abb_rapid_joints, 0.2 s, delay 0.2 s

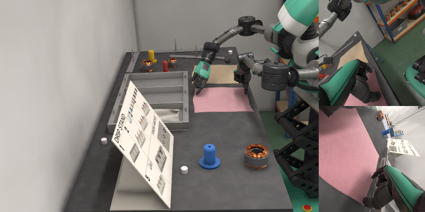R joints 106 73 -95 117 90 -41 -42, 549 -199 19, 43 -10 -90, 24 97 1, 41, tips 15 9 124, 15 85 125, 7 44 74, -10 40 66, -21 39 60. L joints 114 18 -99 115 102 -45 -12, 325 -138 21, 0 0 -100, 24 97 0, 41, tips 15 -8 124, 15 -85 126, 6 -43 74, -10 -40 66, -21 -39 60. Torso joints 141. Base. Camera 925 1500 845, -9 -88 -46, -99 14 -7
T_ROB_R: MoveAbsJ [105.8,73.1,-94.9,117.3,90.1,-41.3,-41.6], vmax, fine, tool0;
T_ROB_R: g_MoveTo 40.6;
T_ROB_R: Set_thumb [15.0,8.7,124.1];
T_ROB_R: Set_index [15.2,84.9,125.2];
T_ROB_R: Set_middle [6.7,43.8,73.8];
T_ROB_R: Set_ring [-9.9,40.4,65.9];
T_ROB_R: Set_little [-21.1,39.3,59.6];
T_ROB_L: MoveAbsJ [114.2,18.2,-98.9,115.2,102.1,-44.5,-11.6], vmax, fine, tool0;
T_ROB_L: g_MoveTo 40.9;
T_ROB_L: Set_thumb [14.6,-8.4,124.4];
T_ROB_L: Set_index [15.1,-85.4,125.5];
T_ROB_L: Set_middle [5.9,-43.3,74.2];
T_ROB_L: Set_ring [-9.7,-39.9,66.3];
T_ROB_L: Set_little [-21.3,-39.2,59.9];
Set_torso [141.2];
Set_base [0.0,0.0,0.0];

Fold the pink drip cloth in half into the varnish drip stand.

T_ROB_R: MoveAbsJ [105.1,72.8,-95.2,116.6,90.0,-40.6,-42.1], vmax, fine, tool0;
T_ROB_R: g_MoveTo 40.9;
T_ROB_R: Set_thumb [15.7,8.1,124.1];
T_ROB_R: Set_index [15.2,85.1,125.2];
T_ROB_R: Set_middle [6.6,43.8,73.8];
T_ROB_R: Set_ring [-10.0,40.4,65.5];
T_ROB_R: Set_little [-20.8,39.3,59.7];
T_ROB_L: MoveAbsJ [113.5,18.1,-99.6,115.1,101.2,-44.0,-11.6], vmax, fine, tool0;
T_ROB_L: Set_thumb [14.7,-8.4,124.4];
T_ROB_L: Set_index [15.2,-85.6,125.5];
T_ROB_L: Set_middle [5.9,-43.2,74.2];
T_ROB_L: Set_ring [-9.8,-40.1,65.6];
T_ROB_L: Set_little [-21.1,-39.2,60.0];
Set_base [0.1,0.0,0.0];
